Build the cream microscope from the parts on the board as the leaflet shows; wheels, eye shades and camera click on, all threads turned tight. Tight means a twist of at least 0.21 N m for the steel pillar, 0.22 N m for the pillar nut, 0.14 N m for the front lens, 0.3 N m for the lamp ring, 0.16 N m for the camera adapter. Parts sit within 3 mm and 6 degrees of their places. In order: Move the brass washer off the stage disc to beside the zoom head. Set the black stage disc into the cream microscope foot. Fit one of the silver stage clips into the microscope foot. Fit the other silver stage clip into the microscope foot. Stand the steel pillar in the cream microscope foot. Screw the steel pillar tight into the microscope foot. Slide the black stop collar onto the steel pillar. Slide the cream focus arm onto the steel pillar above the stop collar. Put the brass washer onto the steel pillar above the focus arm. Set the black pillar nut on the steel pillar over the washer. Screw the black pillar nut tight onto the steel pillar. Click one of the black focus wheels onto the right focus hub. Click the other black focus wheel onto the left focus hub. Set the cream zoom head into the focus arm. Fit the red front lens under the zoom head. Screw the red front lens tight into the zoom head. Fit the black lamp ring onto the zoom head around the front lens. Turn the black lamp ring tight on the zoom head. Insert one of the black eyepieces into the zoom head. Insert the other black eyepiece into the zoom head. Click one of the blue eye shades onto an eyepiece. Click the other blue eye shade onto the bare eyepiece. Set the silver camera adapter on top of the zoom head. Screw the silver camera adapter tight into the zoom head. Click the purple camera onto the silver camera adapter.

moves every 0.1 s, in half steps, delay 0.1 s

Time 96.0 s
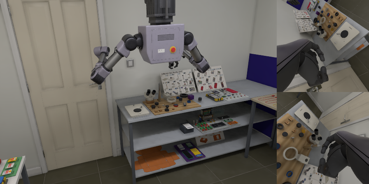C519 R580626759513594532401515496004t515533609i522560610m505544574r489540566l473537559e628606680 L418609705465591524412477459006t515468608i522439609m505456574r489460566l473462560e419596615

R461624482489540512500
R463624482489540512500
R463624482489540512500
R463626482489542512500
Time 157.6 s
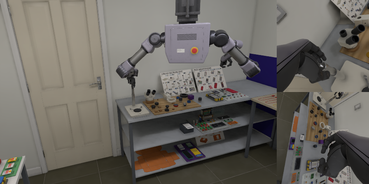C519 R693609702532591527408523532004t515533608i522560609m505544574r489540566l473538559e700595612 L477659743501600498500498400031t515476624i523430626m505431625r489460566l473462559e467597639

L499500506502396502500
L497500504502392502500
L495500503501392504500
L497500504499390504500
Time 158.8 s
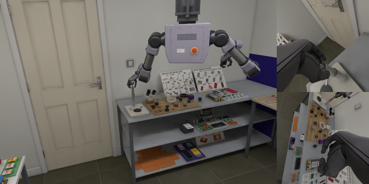C519 R693609702532591527408523532004t515533608i522560609m505544574r489540566l473538559e700595612 L475659744500600500599500514030t515476624i523430626m505431625r489460566l473463559e506613665

Lt500499500i500503499m500502500
Lt500496500i499506499m500504500
L500500500500502500500i499506500m500504500
L500500500500504500500t500496500m500504500
L498500500500508500500t500496500i500504500m500504500
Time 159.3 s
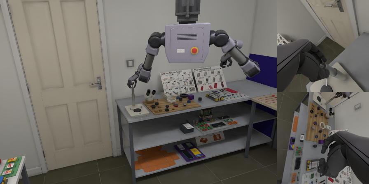C519 R693609702532591527408523532004t515533608i522560609m505544574r489540566l473538559e700595612 L475659744500600500599500512022t515472624i522436625m505435625r489460566l473463559e506613665

L500500500500516500500t500501500m500504500
L500500500500536500500t501493498i500504499m500503499
L502500498500558500500t502477492i499511496m500510495r500500498l500500498
L502500498500580500500t503472489i499513495m500512494r500500497
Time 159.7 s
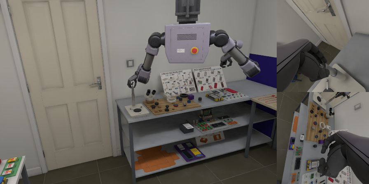C519 R693609702532591527408523532004t515533608i522560609m505544574r489540566l473538559e700595612 L476659744500600499599500486017t516470624i522439625m505437625r489460565l473463559e502614658

L502500498500598498500t502471489i499514495m500513494l500500497
L502498498500604498500t502469487i499515494m500515493r500500497
L501498496500606498500t502467485i499516493m500516492r500500497l500500498
L501500496500606498500t502469486i499515494m500515493l500500498
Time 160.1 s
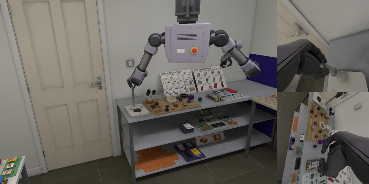C519 R693609702532591527408523532004t515533608i522560609m505544574r489540566l473538559e700595612 L476659744500600499562499421015t516469624i522440624m505437625r489460561l473463556e485610642

L501500496500600498500t501471488i499514495m500514494r500500497l500500498
L499498496502576498500t501473489i499512495m500513494l500499498
L498498498502548498500t500475490m500512494r500499497l500499498
L498498500500534498500t500478491i499511496m500512495l500499498
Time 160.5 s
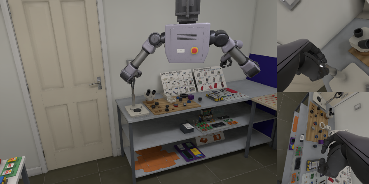C519 R693609702532591527408523532004t515533608i522560609m505544574r489540566l473538559e700595612 L477659743499600500509500400015t516468623i522440624m505436625r488459558l473462553e469599638

L498498500500532498500t500479492i499510496m500511495r500499498l500499498
L498498500500532500500r500499499
L498498500500532500500t500480493i499510497r500499499l500499499
L498500500498544500500t501479492r500499499l500499499
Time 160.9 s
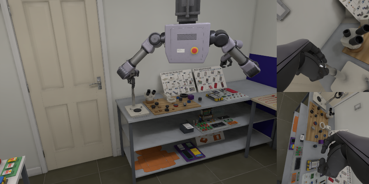C519 R693609702532591527408523532004t515533608i522560609m505544574r489540566l473538559e700595612 L477659743499600500485500401015t515469623i522440624m505436625r488458556l472461551e465594639

L496500499498564500500t501478492i499510496m500512495
L496500497498580500500
L496500497498586500500
L496500499498588498500t501476491i499511496
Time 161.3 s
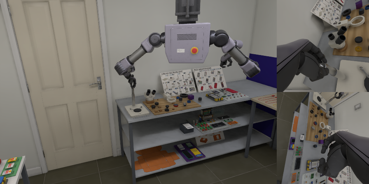C519 R693609702532591527408523532004t515533608i522560609m505544574r489540566l473538559e700595612 L476659742499600499435499424015t516469623i522440624m505437625r488457556l472460551e461587648

L494500499498592498500t501475490i499512496m500513494
L494500499498600500500t501474490
L496500501498594500500i499513495m500514494
L498500502498582498500
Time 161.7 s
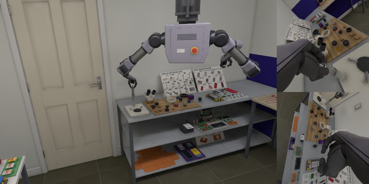C519 R693609702532591527408523533004t515533608i522560609m505544574r489540566l473538559e700595612 L476660742499600500401499484015t516468623i522440624m505436625r488457556l472460551e471592666

L500498500498554500500
L502498500498524502500t500476490
hold
Lt500476491i499511496m500513494
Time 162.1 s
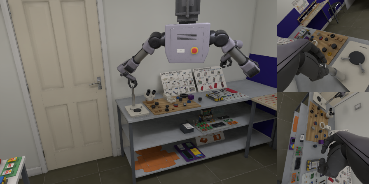C519 R693609702532591527408523532004t515533608i522560609m505544574r489540566l473538559e700595612 L475659742500600500400500509015t515468623i522440624m505436625r488457556l472460551e477592674

Lt501477491
Lt500489497i500505499m500506498
L502500502500496500500t501500500i500499500m500500501
Lt500501500m500499500
L500500500500496500500
